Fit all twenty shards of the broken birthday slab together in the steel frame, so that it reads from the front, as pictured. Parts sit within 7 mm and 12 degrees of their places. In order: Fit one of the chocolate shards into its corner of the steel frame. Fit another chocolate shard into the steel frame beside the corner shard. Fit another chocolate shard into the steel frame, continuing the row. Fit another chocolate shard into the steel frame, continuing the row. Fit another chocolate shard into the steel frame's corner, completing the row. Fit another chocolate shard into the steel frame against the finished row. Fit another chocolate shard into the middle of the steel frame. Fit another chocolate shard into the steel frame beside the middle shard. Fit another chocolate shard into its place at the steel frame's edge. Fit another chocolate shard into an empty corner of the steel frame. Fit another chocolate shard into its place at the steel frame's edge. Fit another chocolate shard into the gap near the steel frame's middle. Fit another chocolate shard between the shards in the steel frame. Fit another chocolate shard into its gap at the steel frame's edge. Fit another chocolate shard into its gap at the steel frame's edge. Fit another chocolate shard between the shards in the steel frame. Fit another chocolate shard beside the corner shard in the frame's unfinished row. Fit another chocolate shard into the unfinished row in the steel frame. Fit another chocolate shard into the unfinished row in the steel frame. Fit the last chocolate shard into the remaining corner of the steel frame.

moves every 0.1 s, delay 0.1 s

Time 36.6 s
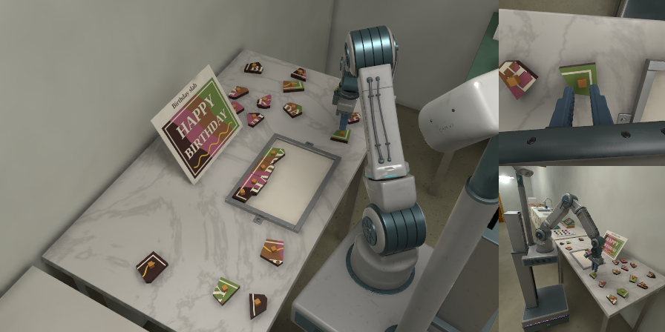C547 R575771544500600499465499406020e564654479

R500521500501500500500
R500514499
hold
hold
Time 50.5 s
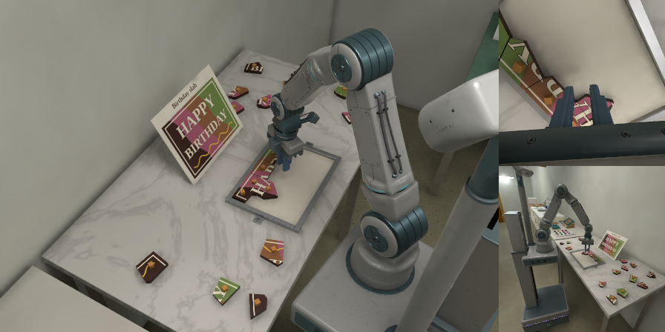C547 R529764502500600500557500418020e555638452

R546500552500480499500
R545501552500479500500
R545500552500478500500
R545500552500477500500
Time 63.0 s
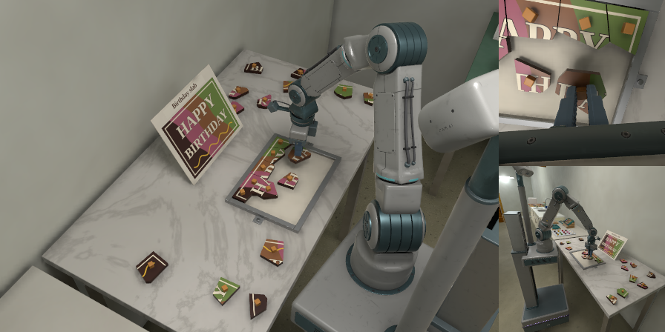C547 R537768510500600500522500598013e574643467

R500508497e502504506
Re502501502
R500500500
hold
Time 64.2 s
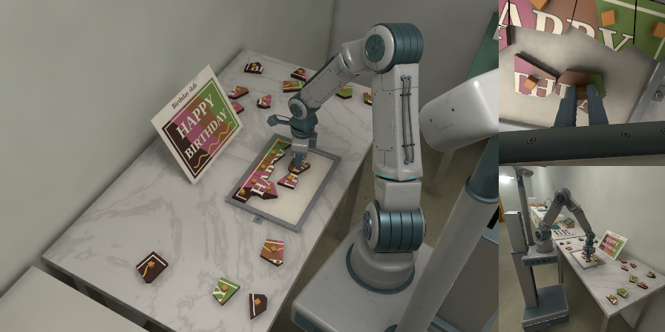C547 R536775508500600499518501598013e573646471

hold
hold
R500500500500500500507
hold
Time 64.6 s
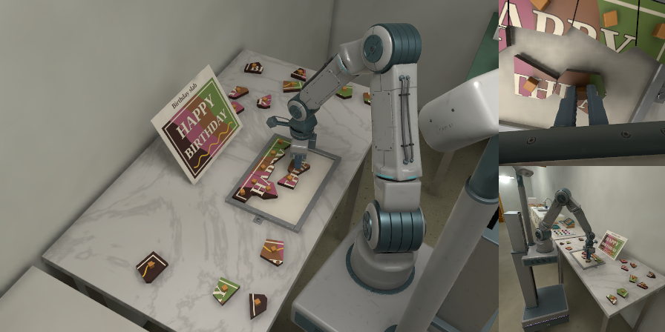C547 R536776508500600499518501598020e573646471

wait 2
R500495500
R499485499500501500500
R494476489500503500500
R486472472500505500500
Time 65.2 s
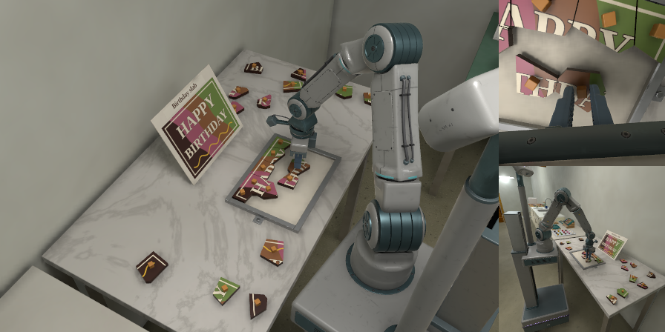C547 R536772508500600499519501598020e573643467

R478478455500508500500
R472487443500511500500
R469495437500514500500
R468499436500515500500
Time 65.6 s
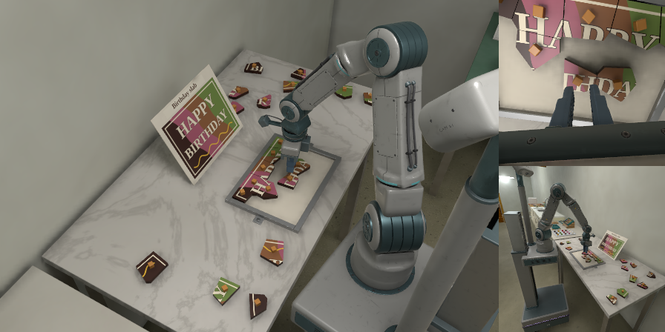C547 R527764490500600500531500595020e567636453

R468500435500516500500
R468500435499517500500
R468500435499518500500
R468500435500518500500
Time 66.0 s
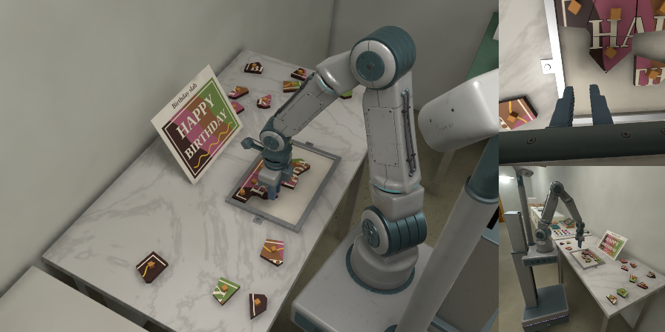C547 R514764464501600500552499585020e558633441

R468500434500518500500
R468500434499518501500
R468500434499517501500e478504484
R468500434499516500500
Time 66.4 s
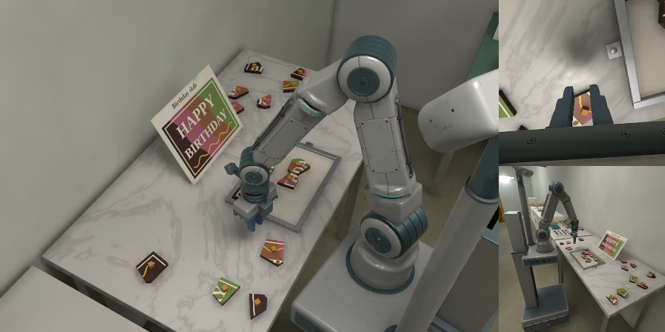C547 R501764438501600501572499570020e549633433

R469502436499514500500
R471503440499512501500
R477506451499509501500
R484508466499506500500
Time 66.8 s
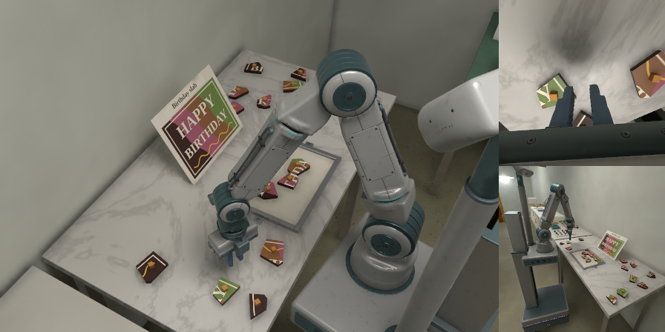C547 R487765411501600501584499555020e538637426

R491508481
R496505493
hold
hold
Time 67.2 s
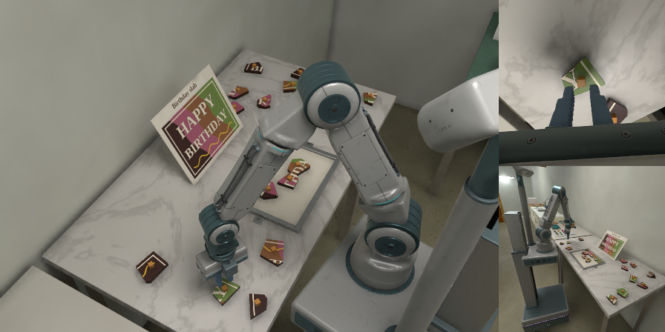C547 R485768406501600500585499553020e534639424

hold
R500508500500501501500
R500517500500502501500
R500522500500502500500
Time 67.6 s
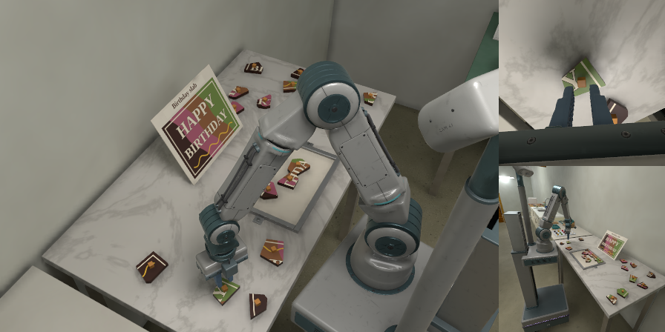C547 R485770406500600500585500552020e532640424

R500521500
R500513500500501500500
R500505500
hold
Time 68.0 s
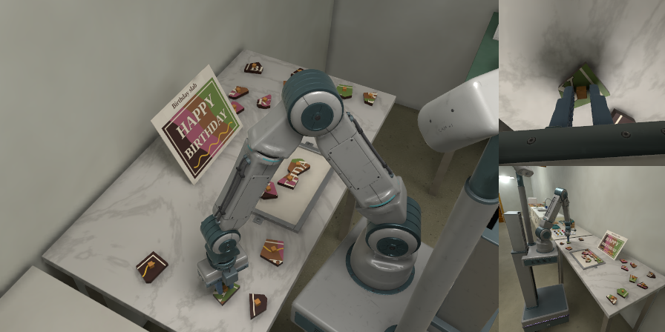C547 R485777406501600500586500550020e527643423

hold
R500500500500500500492
hold
hold
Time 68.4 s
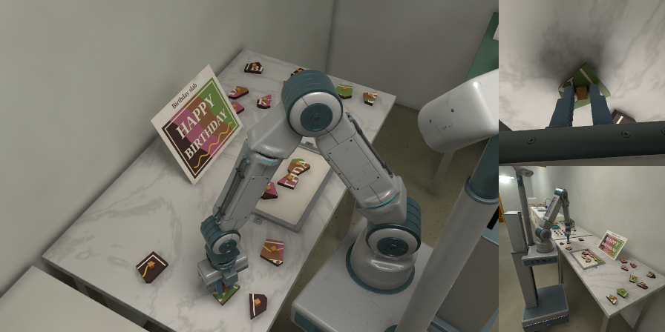C547 R485777406500600500586500550013e527643423

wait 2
R500499500
R500494500
R500486500
R504478507
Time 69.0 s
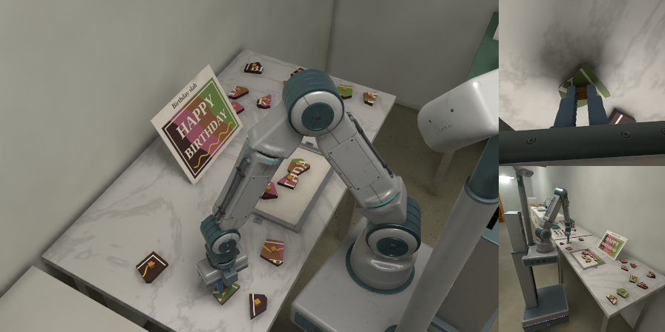C547 R485773406500600500586500550013e529641423

R510471519
R519473536
R527482549
R531492557
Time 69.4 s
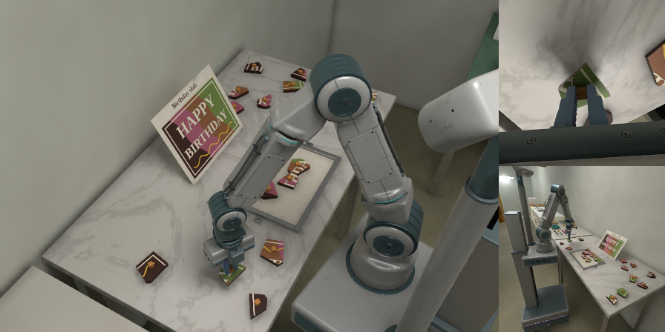C547 R492764418500600500586500550013e543635427

R531497560
R532499560500501500500
R532500559
R532500559e520498517
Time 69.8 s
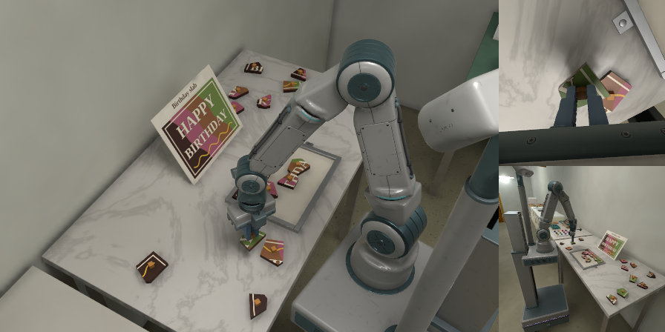C547 R505764442500600499587501550013e553632433

R532500560
R532500561
R533500560501501499500
R533500560
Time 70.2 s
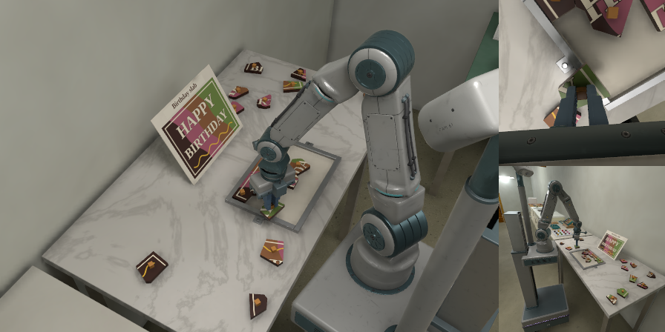C547 R518764466500600499587501549013e560632440

R533500561
R532500561
R533500561500501500500
R533500560
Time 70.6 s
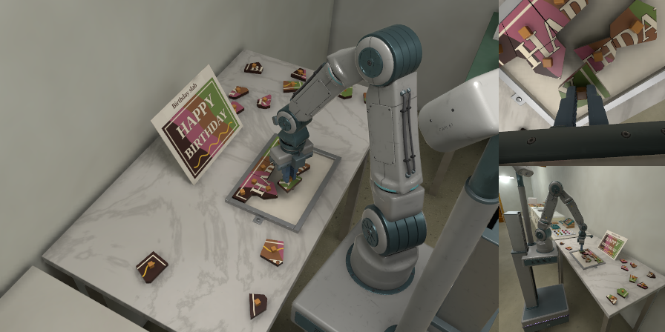C547 R533764493500600499588501548013e566635450

R533501561e516512530
R531504557e515514531
R528508552e513516531
R521513539e508515528
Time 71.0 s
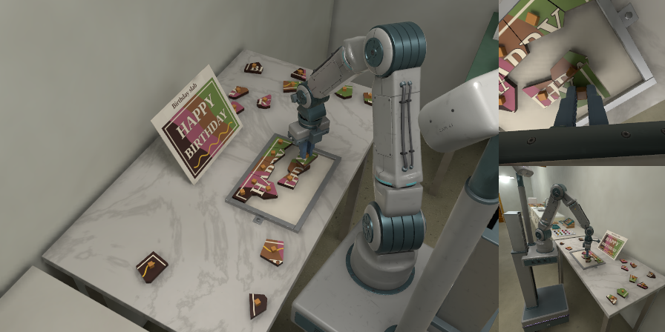C547 R544766513500600499588501548013e572640462

R512517523
R505514510
R501507503
hold
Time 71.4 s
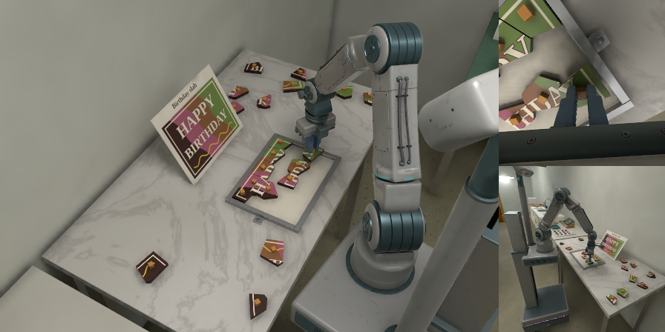C547 R548771519500600499588501548013e573644469

hold
hold
hold
R500503499
R500506499501499500500
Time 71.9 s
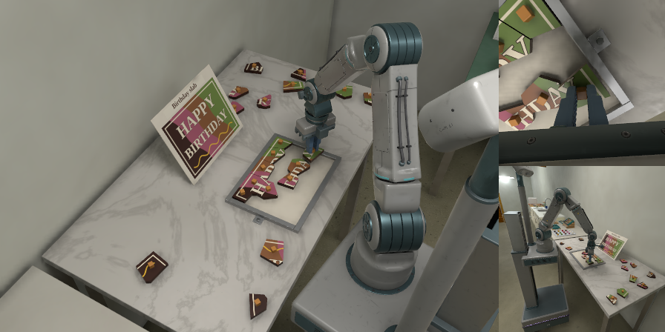C547 R548771519500600499588501548013e573644469

R500509500
R499509500
R499509500
R500507500
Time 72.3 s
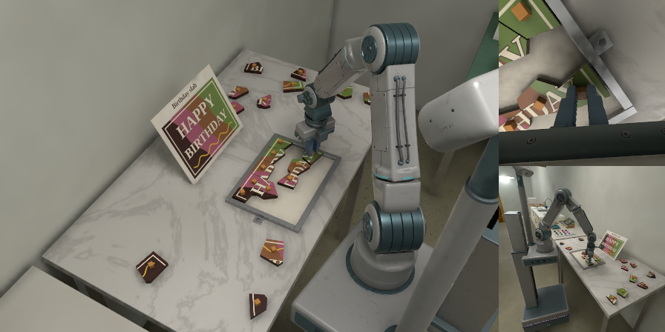C547 R548775519500600500587500549013e572646471

R500504501
hold
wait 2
R500501500500500500507
hold
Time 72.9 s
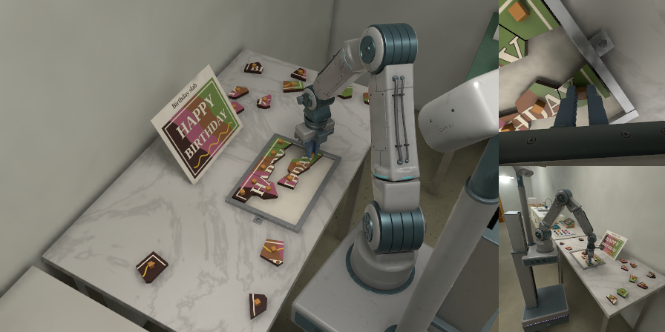C547 R548776519500600500587500549020e571647472

hold
hold
R500494500
R500485499500498500500
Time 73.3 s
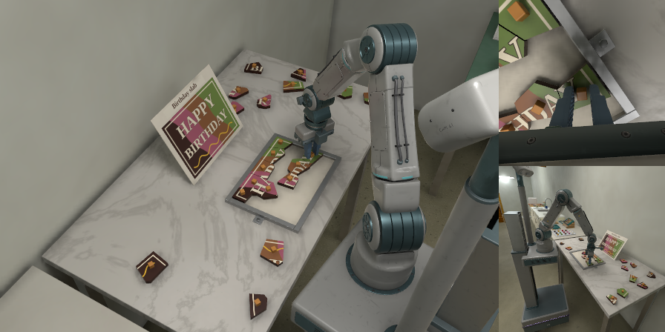C547 R548775519500600500587500549020e572646472

R492477493500493500500
R480474482500486500500
R467478471499479499500
R458486463499473499500
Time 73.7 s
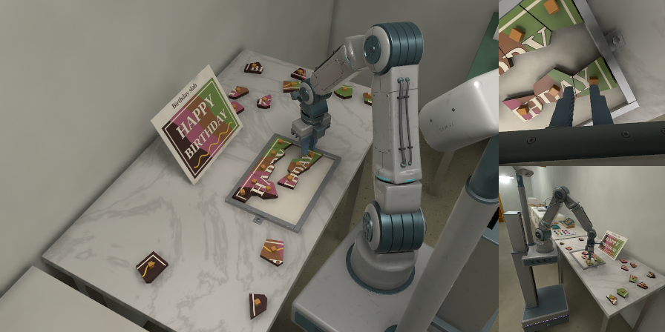C547 R538765511501600499574500567020e571641464

R455494460499469499500
R455498460499466498500
R457500461499464498500
R458501462499463498500e486502499
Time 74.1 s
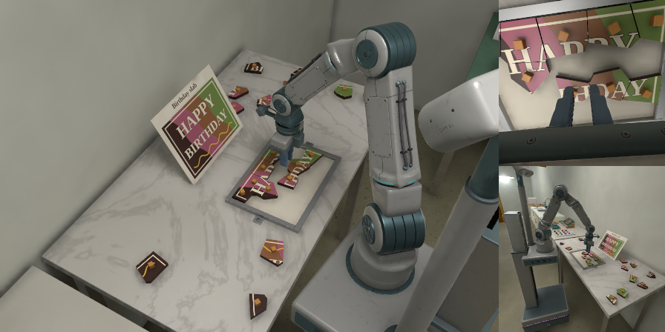C547 R522764497503600499540500591020e564639459

R459501464499463499500
R460500465500463499500
R460500466500463499500
R461500465500462498500
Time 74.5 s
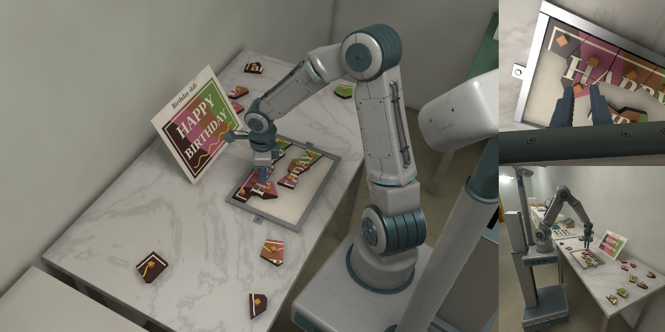C547 R504765481505600501482500598020e557641459

R462500466500462498500
R462500466501462498500
R462500466501462499500
R462500466501462499500
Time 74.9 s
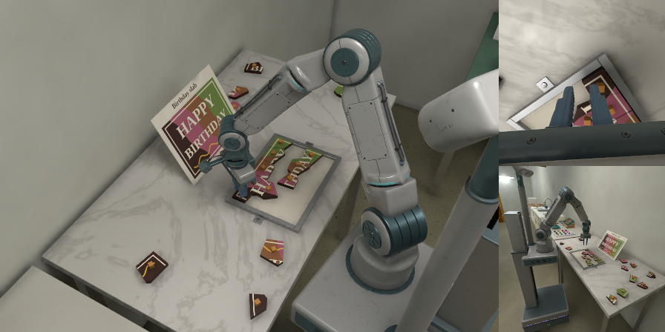C547 R490765470506600505439500579020e548644459

R462500466501462499500
R462499465501462499500e476513503
R461499464501463499500e475515503
R461500464501463500500
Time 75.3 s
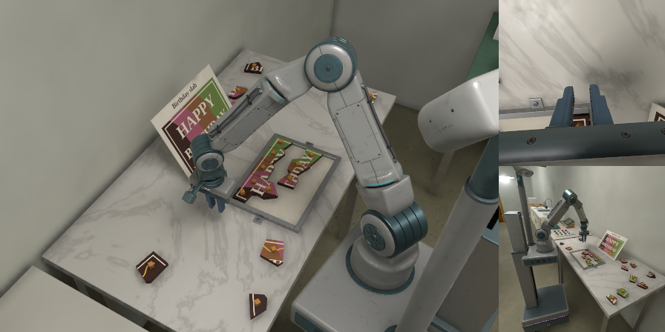C547 R474764456504600509407501537020e538649460

R459500463502464500500
R458500462502464500500
R457500461502465500500
R456500460501466501500
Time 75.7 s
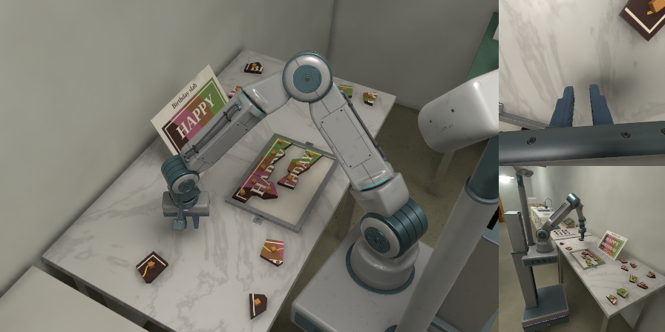C547 R457765441500599512401501486020e526656459

R456501461501470501500
R458503462501474501500e468525490
R465505468501480501500
R475508478500486501500
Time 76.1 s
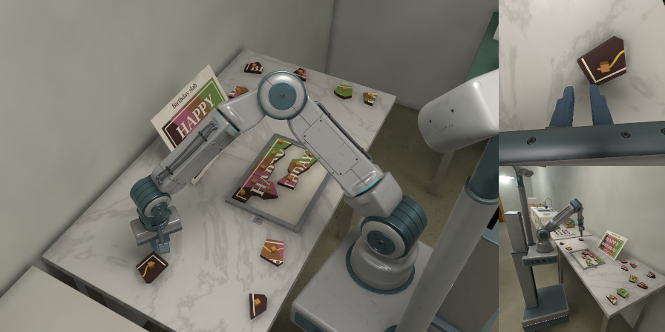C547 R440766426494599512413501451020e513666454

R486507488500492501500
R495504495
hold
hold
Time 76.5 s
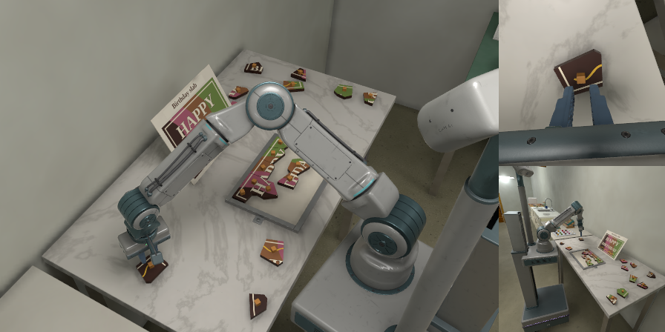C547 R437768423493599512417500445020e510669453

hold
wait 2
R500508500500498500500
R500517500500497499500
R500523500500497499500
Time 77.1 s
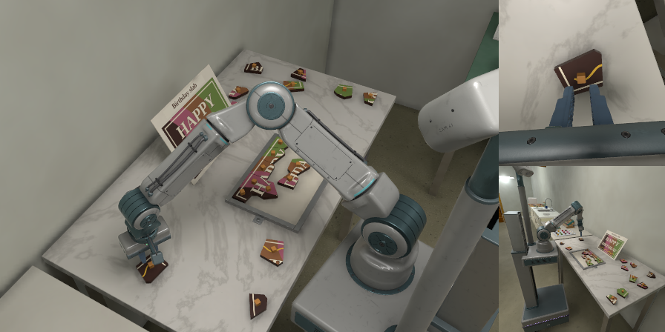C547 R437770423492599512418500443020e509670453

R500521500
R500513500
R500505500
R500501500
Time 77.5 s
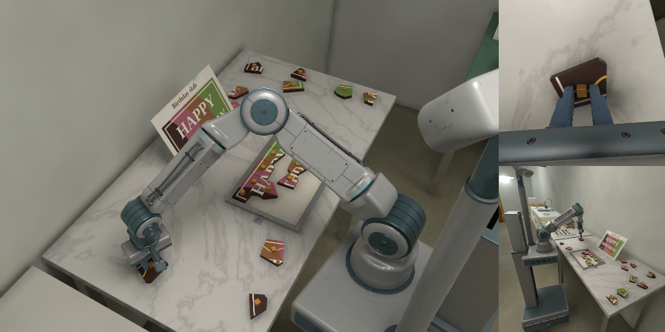C547 R437776423493599511419501442020e507673453

hold
hold
R500500500500500500492
hold
hold
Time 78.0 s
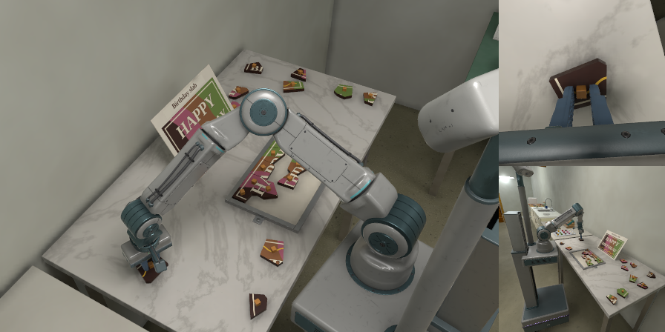C547 R437777423493599511419501442013e507673453

hold
R500499500
hold
R500494500
R501486500500501500500
R507477504500507500500
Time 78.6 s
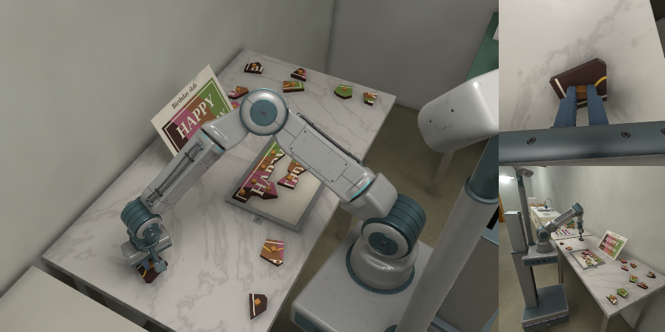C547 R436775423493599511419501442013e507672453

R519471509500517500500
R532473515500526501500e528469503
R542481519500532501500
R546491522500536500500
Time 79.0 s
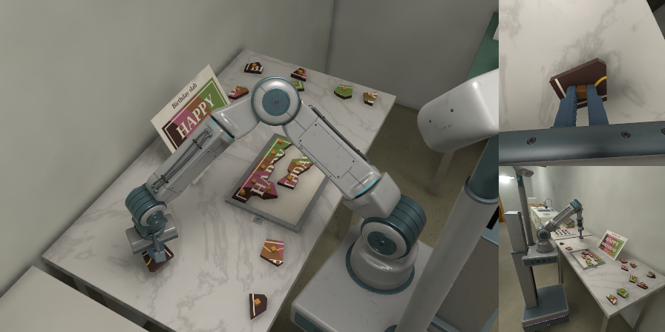C547 R445765427495599513406500465013e518660454

R545496522499538499500
R542499520499539500500
R541499520500540500500
R540499519500540499500
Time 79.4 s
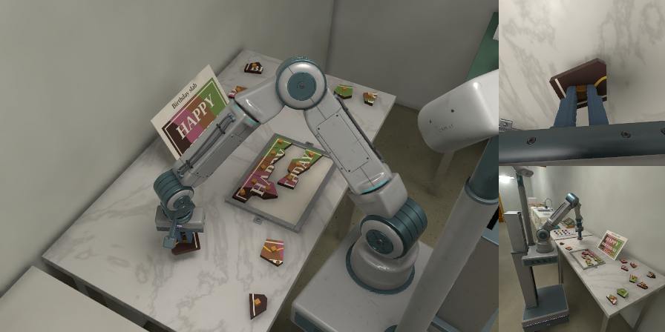C547 R463764435502599513402500518013e529650452

R538499518499540499500
R537500518499540500500
R538500518500540500500
R538500518500540499500
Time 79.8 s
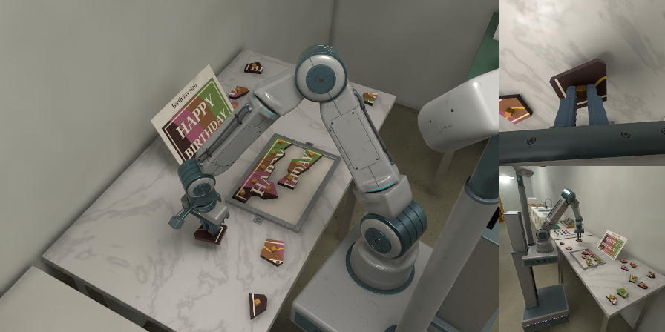C547 R479763442509599509427500568013e538644449

R537500518500540499500e522489498
R538500519500540499500e523489499
R539500519500539500500e523489496
R540500520499539500500
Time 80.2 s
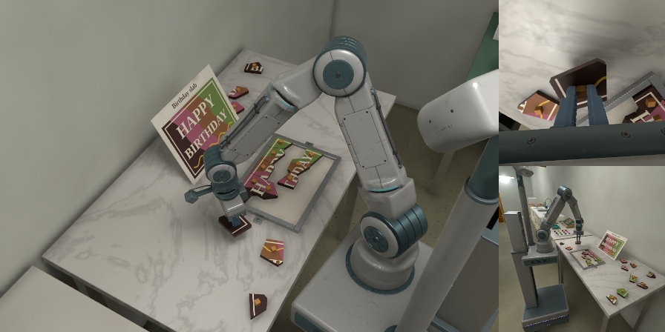C547 R495763449513599503475500597013e547639448

R541500520499539500500
R543500522500539499500
R545501522500538499500
R545504523500535499500
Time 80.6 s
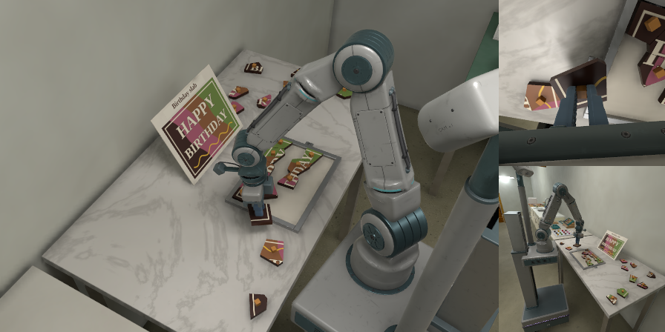C547 R512763457513599495530501595013e556635445

R545509522500531500500
R536513518500524500500
R522517511500515500500
R510514505500507499500
